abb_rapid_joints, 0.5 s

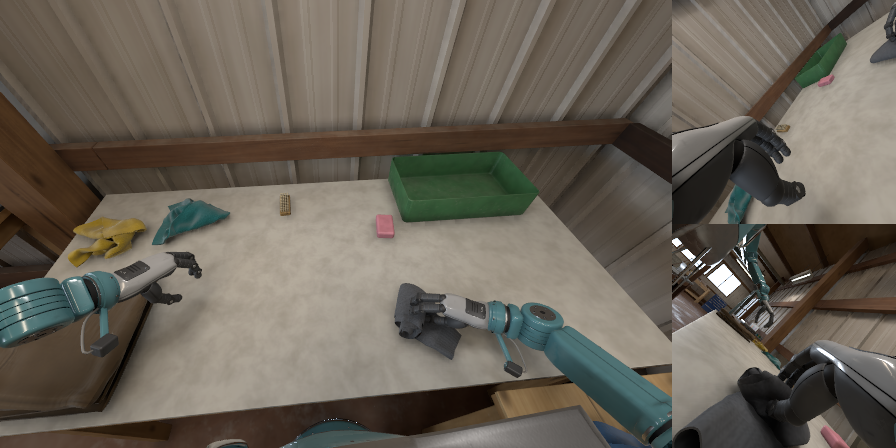R joints -11 43 -10 88 134 -54 -112, 342 -239 45, 31 59 -74, 34 66 67, 25, tips 15 26 125, 21 67 126, 4 67 125. L joints 68 77 -97 118 33 -16 41, 435 264 143, 21 -15 -97, -79 56 -26, 41, tips 15 -19 125, 21 -74 125, 4 -74 125. Torso joints 379. Base. Head -8 48. Camera 123 -11 633, 66 -9 -74, -14 -99 0
T_ROB_R: MoveAbsJ [-11.5,42.6,-10.3,88.1,134.2,-54.1,-112.0], vmax, fine, tool0;
T_ROB_R: g_MoveTo 25.2;
T_ROB_R: Set_thumb [15.0,26.4,124.6];
T_ROB_R: Set_index [21.3,66.8,125.6];
T_ROB_R: Set_middle [4.2,66.5,125.1];
T_ROB_L: MoveAbsJ [68.0,76.7,-96.9,118.4,33.0,-16.4,40.7], vmax, fine, tool0;
T_ROB_L: g_MoveTo 40.6;
T_ROB_L: Set_thumb [15.0,-18.8,124.7];
T_ROB_L: Set_index [21.3,-74.4,125.2];
T_ROB_L: Set_middle [4.1,-74.2,125.3];
Set_torso [378.7];
Set_base [0.0,0.0,0.0];
Set_head [-8.0,48.0];

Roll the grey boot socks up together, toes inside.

T_ROB_R: MoveAbsJ [-15.3,46.9,-8.0,92.0,134.8,-52.4,-109.9], vmax, fine, tool0;
T_ROB_R: g_MoveTo 37.1;
T_ROB_R: Set_thumb [15.3,18.9,124.5];
T_ROB_R: Set_index [21.3,74.4,125.6];
T_ROB_R: Set_middle [4.2,74.4,125.5];
T_ROB_L: MoveAbsJ [68.1,76.7,-97.0,118.5,33.2,-16.5,40.6], vmax, fine, tool0;
T_ROB_L: g_MoveTo 40.3;
T_ROB_L: Set_thumb [14.9,-18.8,124.7];
T_ROB_L: Set_index [21.5,-74.2,125.3];
Set_head [-8.1,48.0];
